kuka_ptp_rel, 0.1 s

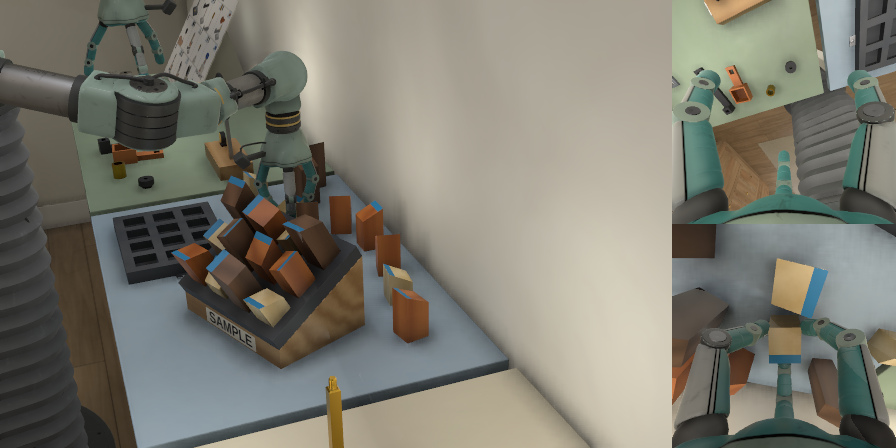R joints 72 38 -74 67 -138 106 104, 598 -319 38, 0 1 -100, 36 93 0, 38, tips 0 -27 147, 25 15 147, -22 14 146. L joints 105 19 -92 104 -111 109 -41, 446 34 241, 0 0 -100, 0 -100 0, 142, tips 0 82 147, 71 -41 147, -71 -41 147. Torso joints 340. Base. Camera 5 -1627 681, 42 80 -43, 87 -48 -5

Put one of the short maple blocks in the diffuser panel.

R: PTP_REL {A1 1.86, A2 0.61, A3 -0.49, A4 1.40, A5 0.18, A6 2.03, A7 -0.12}
R: GRIP(23.2)
